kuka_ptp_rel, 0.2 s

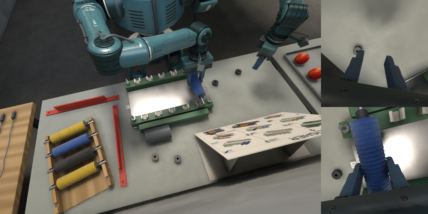R joints 95 -8 -99 101 -97 83 -70, 321 119 945, 18 0 -98, -1 -100 0, 42. L joints 106 93 -105 124 89 -91 71, 320 401 966, 0 0 -100, 64 -77 0, 38. Torso joints 401. Base. Camera 690 -85 1491, -46 5 -89, 23 97 -7

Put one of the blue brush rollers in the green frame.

R: PTP_REL {A1 -1.66, A2 -1.10, A3 -2.17, A4 1.20, A5 -2.13, A6 -1.23, A7 2.78}
R: GRIP(31.2)
L: PTP_REL {A1 -0.03, A2 -0.14, A3 -0.04, A4 -0.13, A5 0.01, A6 0.04, A7 0.01}
